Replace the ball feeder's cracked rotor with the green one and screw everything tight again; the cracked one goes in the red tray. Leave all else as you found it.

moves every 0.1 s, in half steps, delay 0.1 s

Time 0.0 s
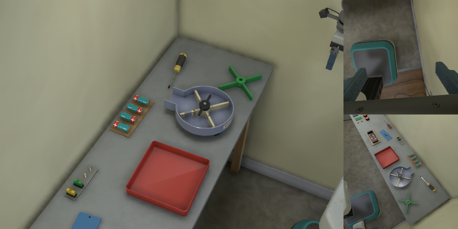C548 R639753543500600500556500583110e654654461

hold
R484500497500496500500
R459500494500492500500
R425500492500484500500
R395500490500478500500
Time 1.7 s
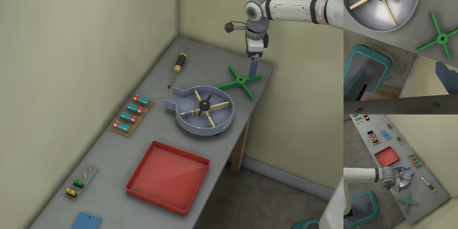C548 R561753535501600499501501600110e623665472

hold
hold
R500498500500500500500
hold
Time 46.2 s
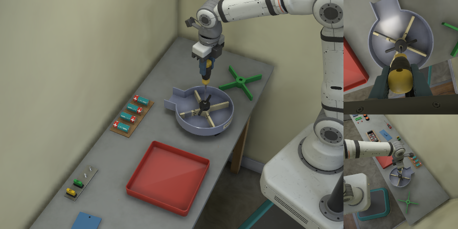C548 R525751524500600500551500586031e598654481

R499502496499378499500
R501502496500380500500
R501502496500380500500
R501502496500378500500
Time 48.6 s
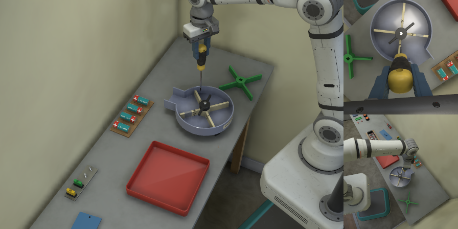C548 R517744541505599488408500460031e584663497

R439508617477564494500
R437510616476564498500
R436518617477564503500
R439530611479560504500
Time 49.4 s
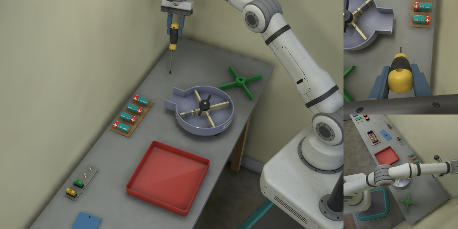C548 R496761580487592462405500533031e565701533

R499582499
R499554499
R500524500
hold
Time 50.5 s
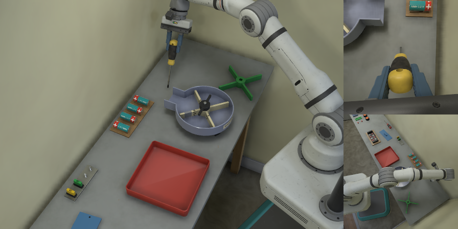C548 R496777581486591462406499533031e564704534

hold
hold
R504504510501500499504
R508510520504500496500
R511518531507502496500
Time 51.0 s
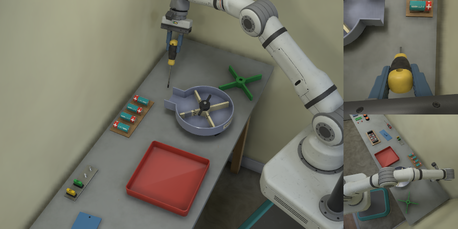C548 R496777582487592463406500533031e564705535

R514524537511500494500
R515532541514500494504
R517540543516500493500
R517544545517500494500
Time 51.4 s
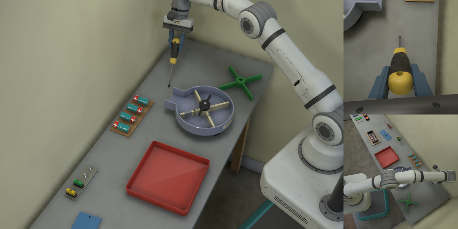C548 R499782589489594469406500533032e564709538

R517548545517500494500
R515550544517500494500
R514552540517500494500
R514556534518500493500
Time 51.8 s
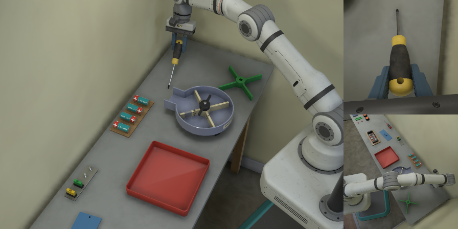C548 R502792598493598479406500533032e563714540

R513558530518500493500
R510558524517500494500
R507554521516500496500
R506548517516498496500
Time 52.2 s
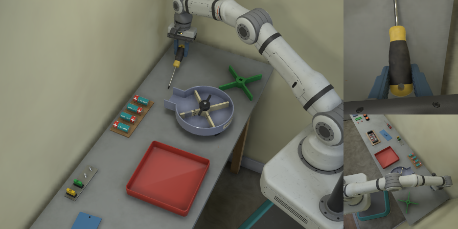C548 R505803604497599490406501534032e562718541

R504546513513498496500
R503540508510500496500
R503532506508500497500
R501516501
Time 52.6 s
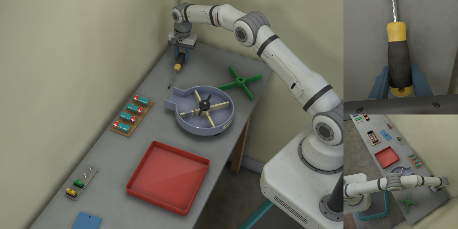C548 R505812607500600497406500533032e561720541

R501506501504500499500
hold
R500500500
hold
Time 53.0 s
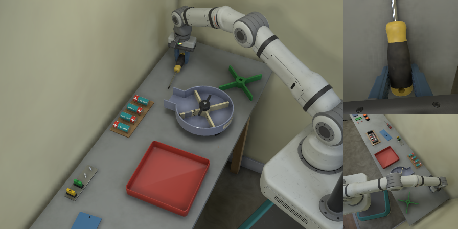C548 R505814607500600500406500533031e561720541

R500500500500500500515
hold
hold
hold
hold
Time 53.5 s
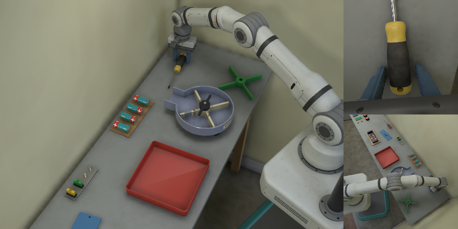C548 R505814607500600499406500533046e561720541

hold
hold
hold
R500472500500500500512
R500438500
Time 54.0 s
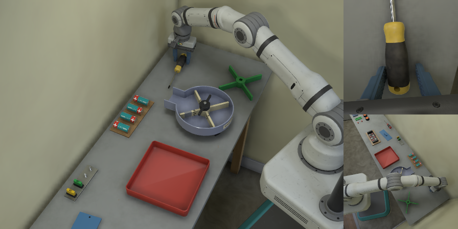C548 R505813607500600499406501533046e561720541

R500398500
R501380496
R506378475
R513396445
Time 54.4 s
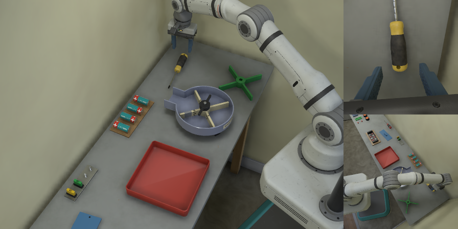C548 R506791605500600500406500533058e564707537

R522432405
R529468379
R533492363
R535496362
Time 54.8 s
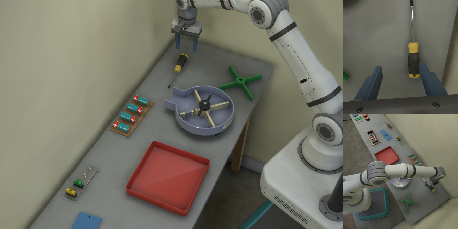C548 R511782583500600500406500533058e570685522

R535498362
R533500363
R533500363
R533500363
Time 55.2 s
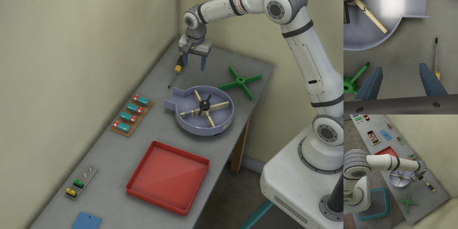C548 R518782556500600500406500533058e576670506

R533500360
R532506367
R526530390
R519556419
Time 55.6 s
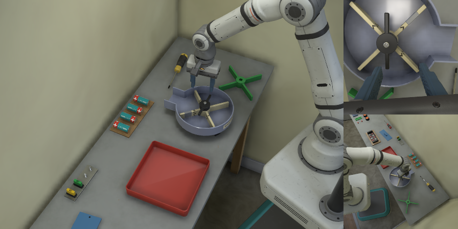C548 R524783529500600500406500533058e582662493

R509568458
R503560486
R501536499500500500500
R500514500
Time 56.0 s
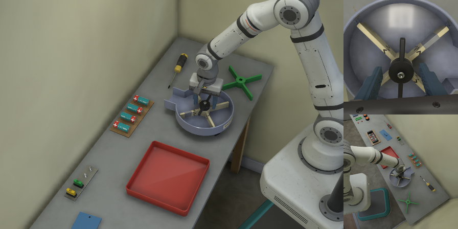C548 R525795524500600500406501533058e577665494

hold
hold
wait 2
R500500503500500500476
R501500504
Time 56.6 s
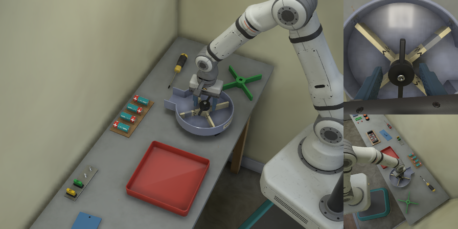C548 R525795524500600500406500533058e576665494

R501500504
hold
hold
hold
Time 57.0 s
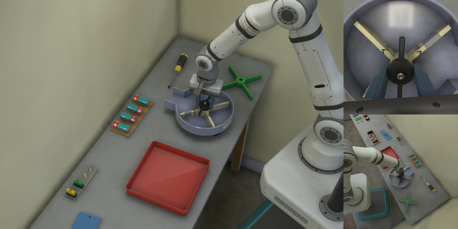C548 R526795525500600500406500533039e576665494

hold
R500500500500500500494
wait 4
R500498500
R500494500
R500492500
R500490500
R500492500
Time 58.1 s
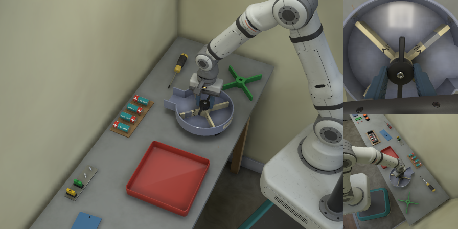C548 R526794525500600500406501533039e577665494

R500492500
hold
hold
hold
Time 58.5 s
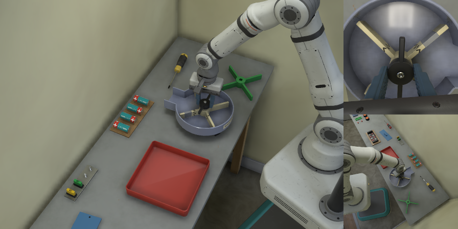C548 R526793525500600500406500533039e578664494

R500474500
R494448497
R469436489501498501500
R436446476500496500500
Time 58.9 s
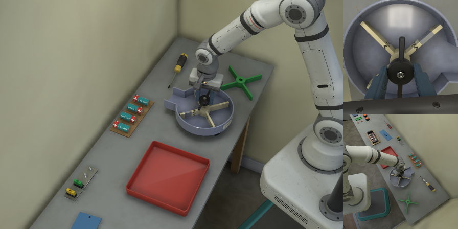C548 R523785524500600500406500533039e581662491

R400468464500494500500
R380486456500492500500
R370498451499492501500
R370504451499492501500
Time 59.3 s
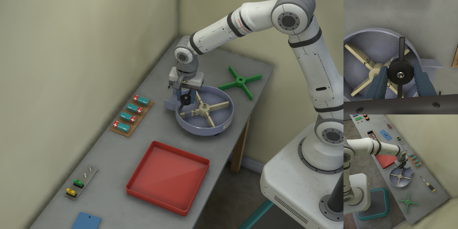C548 R501781515500600500404500528039e571667488

R381518457499492501500
R403536464
R442560479500496503500
R477576491
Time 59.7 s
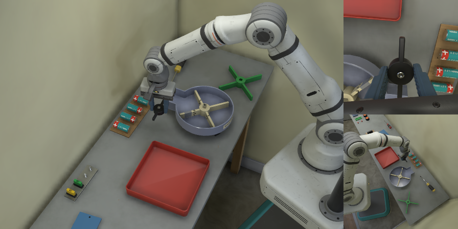C548 R481787508500600500403500524039e556677486

R497582500
R501582501500500500500
R501576501
R500568500
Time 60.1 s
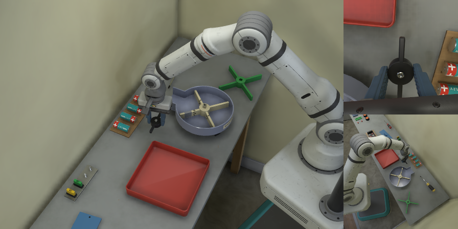C548 R481804508500600500403500524039e549685488

R500554500
R500544500
R503524500
hold
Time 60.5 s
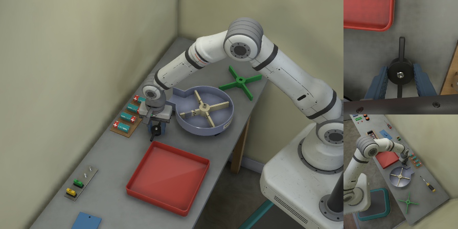C548 R481813508500600500403500524039e545689490

R500498500
hold
hold
R500500500500500500519
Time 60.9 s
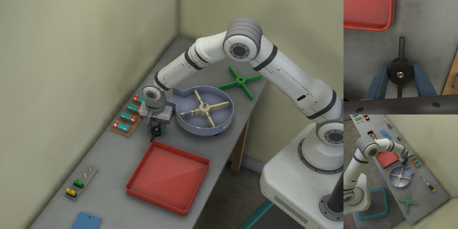C548 R481813508500600500403500524039e545689490

hold
hold
hold
hold
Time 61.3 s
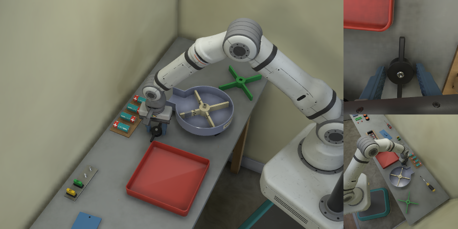C548 R481813508500600500403500524057e545690490

hold
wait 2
R501472499
R500442500
R500404500
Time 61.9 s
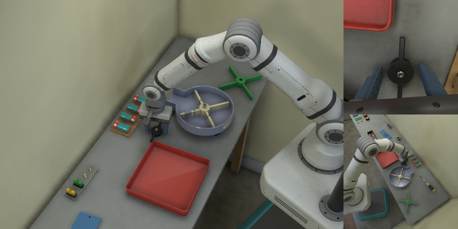C548 R481810508500600500403500524058e547687489

R504386501
R523382509
R549396519
R585432532
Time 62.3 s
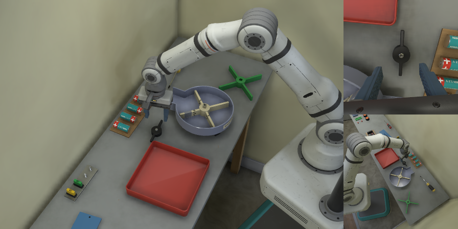C548 R484788509499600500403499524058e559674487

R610468540
R627492546
R628502547
R626516544
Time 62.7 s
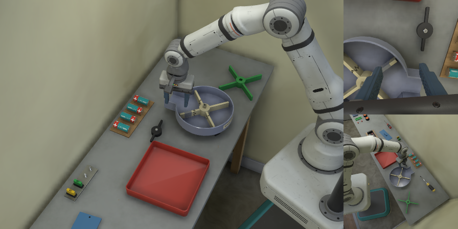C548 R506782517499600500403499524058e575664489

R614534542
R578564527
R534586511
R506586503
